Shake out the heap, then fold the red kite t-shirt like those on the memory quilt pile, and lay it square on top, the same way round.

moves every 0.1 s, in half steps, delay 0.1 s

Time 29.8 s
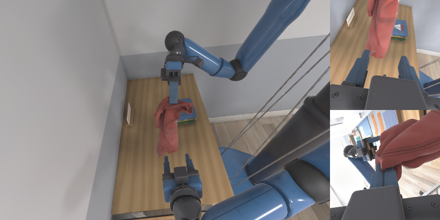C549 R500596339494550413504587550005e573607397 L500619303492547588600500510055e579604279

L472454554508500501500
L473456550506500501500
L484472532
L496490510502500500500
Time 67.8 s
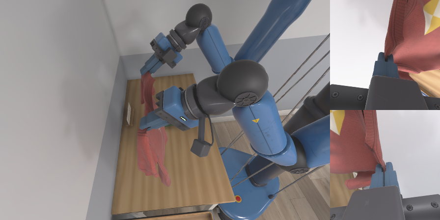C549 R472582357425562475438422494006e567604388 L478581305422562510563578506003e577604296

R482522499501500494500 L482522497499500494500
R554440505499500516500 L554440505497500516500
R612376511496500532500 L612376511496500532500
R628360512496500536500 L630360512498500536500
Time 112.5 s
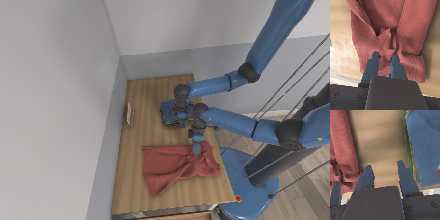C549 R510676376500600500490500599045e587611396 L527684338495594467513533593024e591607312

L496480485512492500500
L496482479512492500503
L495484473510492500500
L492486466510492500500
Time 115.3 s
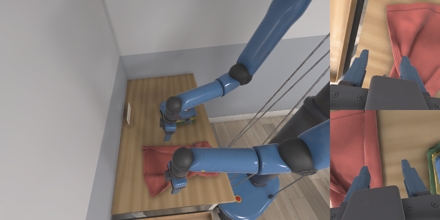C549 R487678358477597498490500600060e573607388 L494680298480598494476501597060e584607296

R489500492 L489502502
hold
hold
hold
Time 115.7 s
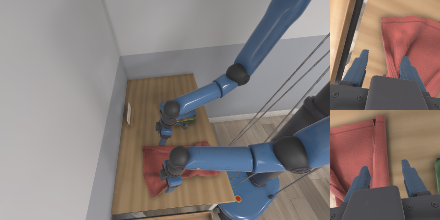C549 R482679354473596497490500600060e571605386 L489681299475597493474500596060e581606296

hold
hold
hold
R500498500e502510500 L500498500e502510500
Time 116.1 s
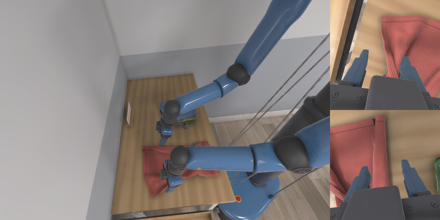C549 R483679354472596497490500600060e571605386 L489681299475597493474500596060e582606296

Re502518500 Le504518499
Re504522501 Le504522499
Re504524501 Le504524499
R500498500e504528501 Le504528499
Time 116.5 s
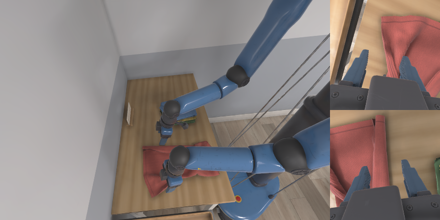C549 R483679354472596497490500600060e571609387 L489681299475597493474500596060e582609296

Re502532500 Le504532499
Re502534500 Le504534499
Re502538500 L500498500e502538500
Re502540500 Le502540500
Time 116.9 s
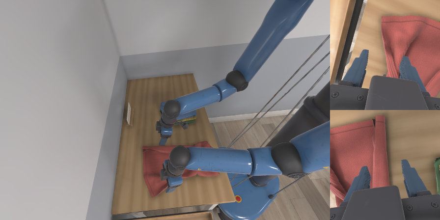C549 R483678354472596497490500600060e572615387 L489681299475597493474500596060e583616296

Re500540500 Le500540500
Re498540500 Le500540500
Re498540500 Le498540500
Re496538499 Le498540500
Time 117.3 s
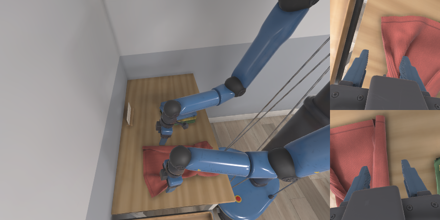C549 R483678354472596497490500600060e573624387 L489681299475597493474500596060e584625296

Re496538497 Le496538499
Re494538497 Le494538501
Re494538497 Le494538501
Re492538497 Le494538501
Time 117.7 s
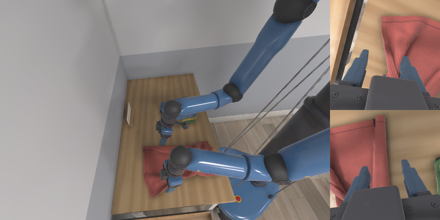C549 R483678354472596497490500600060e572633387 L489681299475597493474500596060e583634296

Re492536497 Le492538501
Re490536496 Le492536501
Re490536496 Le490536500
Re490536496 Le490536500
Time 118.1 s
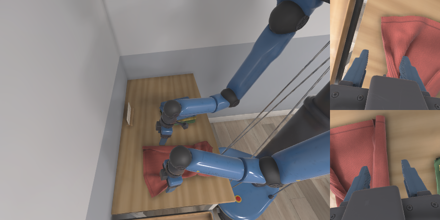C549 R483678354472596497490500600060e570641386 L489681299475597493474500596060e582642296

Re490530496 Le490530500
R500500500e492522497 L500502500e492522501
Re494516497 Le494518501
R500502500e494514497 Le496514501
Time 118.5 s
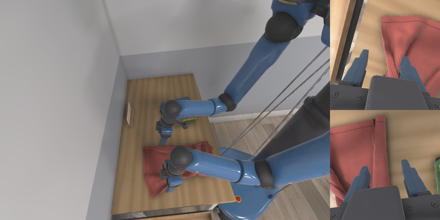C549 R483678354472596497490500600060e569648385 L489681299475597493474500596060e580649297

Re496510499
hold
hold
hold
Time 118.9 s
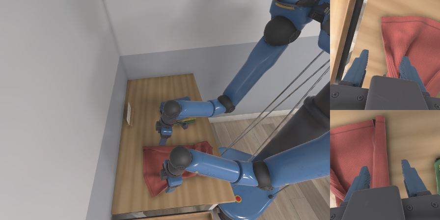C549 R482678354472596497490500600060e568650385 L489681299475597493474500596060e579651297

R496502499500500498492 L498502498502498498494
R468510498501502494500 L480508488507494495500
R436520495500504490484 L459514479514492490489
R426524493500504486500 L453520478516490489500
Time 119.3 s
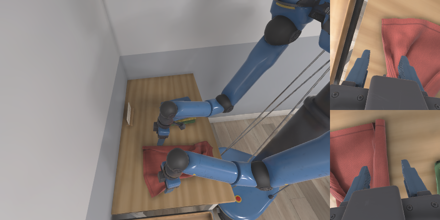C549 R478680354475597498491500600056e565648384 L487682298478597496471498596049e577650296

R432526494500504486487 L457522480516490489494
R442526496500504488500 L464524484516490489500
R454526498500504488492 L472524485518490489495
R464526498502504488500 L479524490518490489500
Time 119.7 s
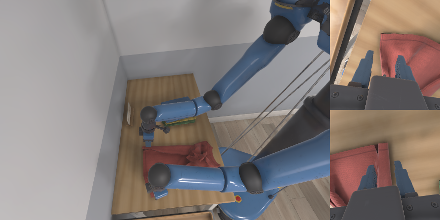C549 R463686353486599499495500600029e549637380 L477688294487599507463489592038e565643292

R472528497502504488500 L485526493516490489500
R480532497499504492500 L489534496509494493500
R486536498 L490542496
R490536500 L492540497
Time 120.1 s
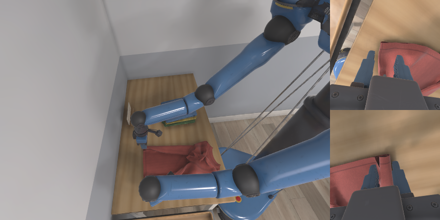C549 R458693352494600500498500600028e537625378 L474695292493598516457483589038e558638289

R494530501 L496534497
R498524500 L500526500
R500518498 L500516500
R500512500 L500510500
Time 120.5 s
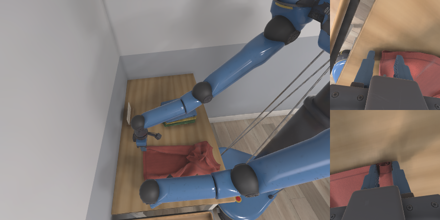C549 R457700352493600500498500600028e534621377 L473702292493598516457483589038e557637289

R500508500 L500506500
L500502500
hold
hold
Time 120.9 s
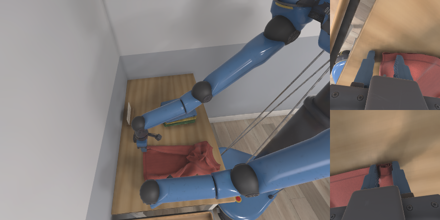C549 R457701352493600500498500600028e533620377 L473703292492598516457483589038e557637289

hold
R498502500500500500495 L500502502500500500495
R500502500500500500490 L500504502500500500490
R500500500500500500490 L499504504
R500502500 L497504506
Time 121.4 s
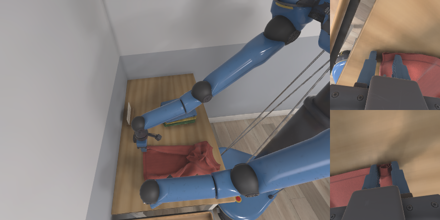C549 R457701352493600500498500600019e533619377 L473703292493599515457483589028e557637289

hold
hold
hold
R500502500500500500497 L499504504502500500492
hold
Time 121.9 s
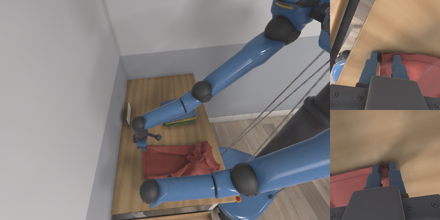C549 R457701352493600500498500600018e533619376 L473703292493599515457483589029e556636289

hold
hold
hold
hold
R498500502500500500495 L500502502502500500490
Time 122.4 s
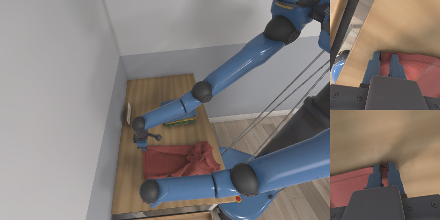C549 R457702352493600500498500600015e533619377 L473703292493599515457483589021e556637289

L500502502502500500490
R500498500 L498502500500500500503
hold
R500500500500500500497 L498502500500502500497
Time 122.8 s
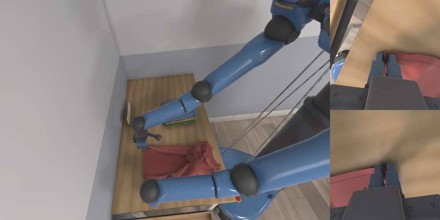C549 R457701352493600500498500600010e533619377 L473703292493599516457483588011e556636289

hold
hold
L500500500
R500500500500500500495 L500500500500500502495
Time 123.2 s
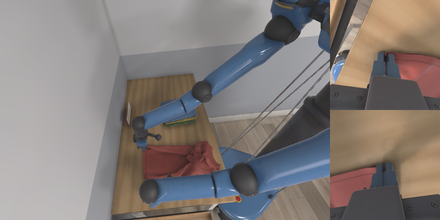C549 R457701352493600500498500600005e533619377 L473703293493599516457483589007e556636289

hold
hold
hold
hold
hold
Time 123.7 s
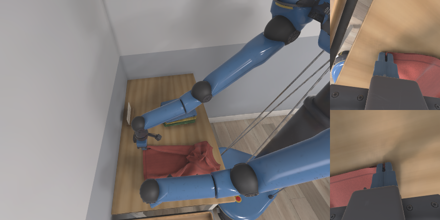C549 R456701352493600500498500600003e533619377 L473703292492599515457483589002e557637289

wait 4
R500484500502498502500 L494492499500506502500
R500470500501496506500 L490482498499514504500
R500468500499496506500 L488478498499516506500
R502472500499496506500 L488482498497516508500
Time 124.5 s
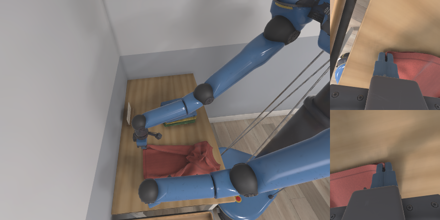C549 R456697352490600500496500600003e536624377 L471701292492598516464482592002e556636289

R500478502501498506500 L488486500497514506500
R502486500501498506500 L488488500497512506500
R502490490499496506500 L488490500497512506500
R503496480499494504500 L487492502497512506500
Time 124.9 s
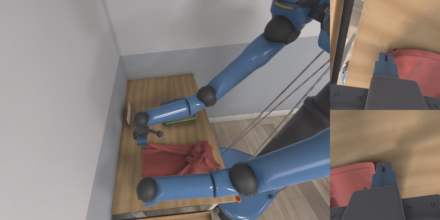C549 R457693352486599499494500600003e540628378 L469698292488598514474483595002e555635289

R503496472499496504500 L487492502495510505500
R504498468501496504500 L487492502495510505500
R505504470505496505500 L487494504497510506500
R504510474511498506500 L487496506497510504500
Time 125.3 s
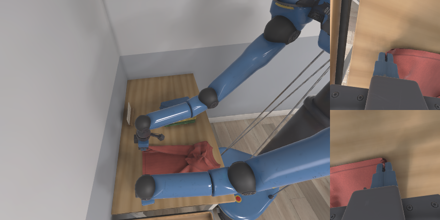C549 R457693346483599500490499600003e541629376 L466697292486598512482485597002e554634290

R504516476513500506500 L491498503498506502500
R504520478511500506500 L498498502500502502500
R502514486507500505500 L500500500
hold
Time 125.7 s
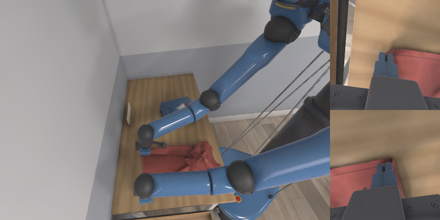C549 R458697341479597508490490599003e542628371 L464696293485598512486486598002e553633290

hold
hold
hold
hold
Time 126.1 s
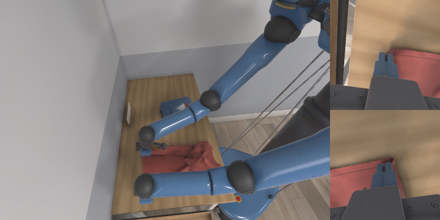C549 R458697341478597508490489599003e542628370 L464696293484598512486486598002e553634290

hold
R500506498500500498500
R500510498500500498510
R500506498500500500508
R500502498500500500500
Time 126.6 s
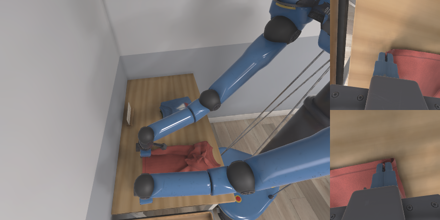C549 R458698341479597508490489599003e541626370 L464696293484598512486486598002e553634290

hold
R500498500500500500509
hold
hold
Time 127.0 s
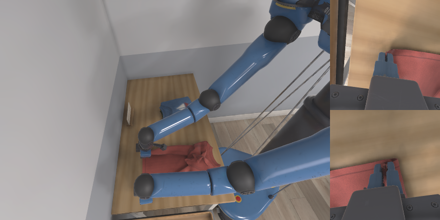C549 R458698341479597508490489599011e541626370 L464696293485598512486486598002e553634290

hold
hold
R500498500
R500494500
